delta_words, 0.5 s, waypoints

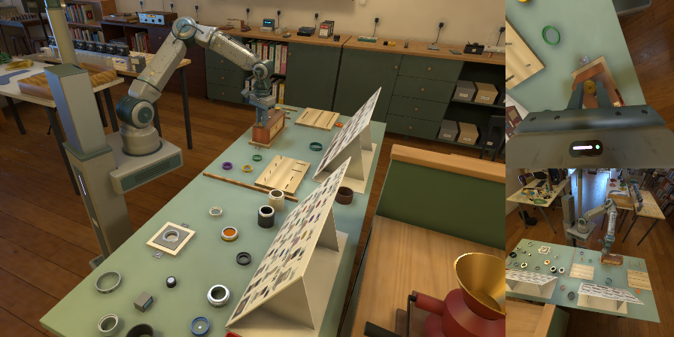R 48 566 1251, 0 100 0, -66 0 75, 23. Base. Camera 680, 1 54 84, 100 -2 0

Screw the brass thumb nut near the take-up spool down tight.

R down 1 near 1 open 15 B500500500
